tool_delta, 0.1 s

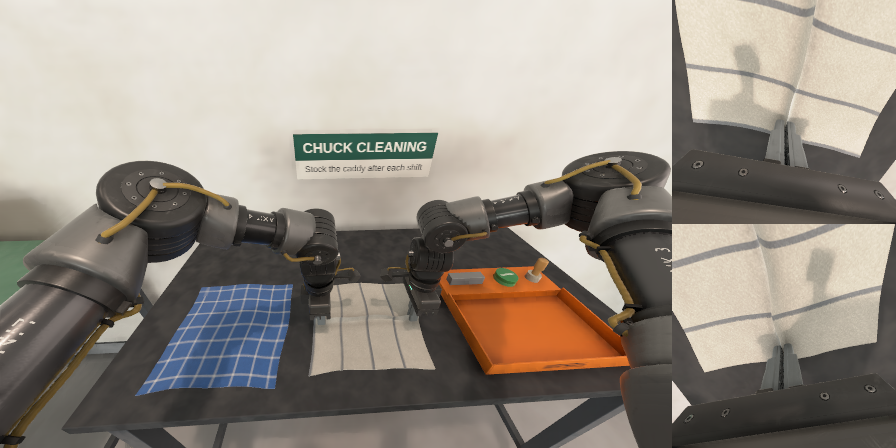R 204 525 371, 0 100 -1, -5 1 100, 3. L -38 525 361, 0 100 0, 5 0 -100, 3. Base. Camera 542, 0 54 84, 100 0 0

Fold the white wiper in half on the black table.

R499500498500500500501 L500501499500500500501 B500500500
